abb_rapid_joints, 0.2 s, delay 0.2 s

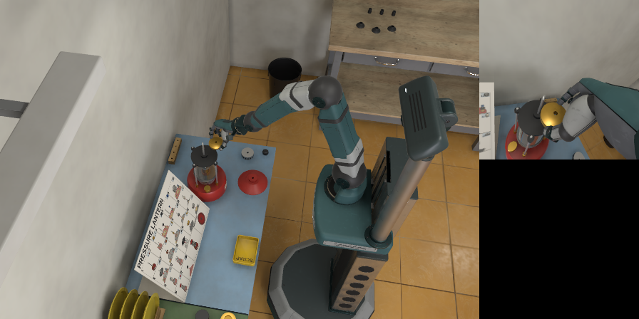R joints 21 18 128 -10 30, 555 -159 328, 29 21 -93, 71 -70 6, 34, tips 15 14 124, 15 80 125, 7 45 66. Torso joints 785. Base. Camera 280 920 1763, 10 -57 -81, -99 -16 0
MoveAbsJ [21.1,17.6,127.7,-9.8,30.2], vmax, fine, tool0;
g_MoveTo 33.6;
Set_thumb [14.7,13.5,124.1];
Set_index [14.7,79.7,125.0];
Set_middle [6.5,44.6,65.6];
Set_torso [785.1];
Set_base [0.0,0.0,0.0];

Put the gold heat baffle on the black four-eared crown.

MoveAbsJ [20.9,18.5,123.7,-7.0,30.4], vmax, fine, tool0;
g_MoveTo 18.5;
Set_thumb [14.9,19.5,123.5];
Set_index [15.3,73.9,125.3];
Set_middle [6.5,44.7,65.7];
Set_base [-0.1,0.0,0.0];
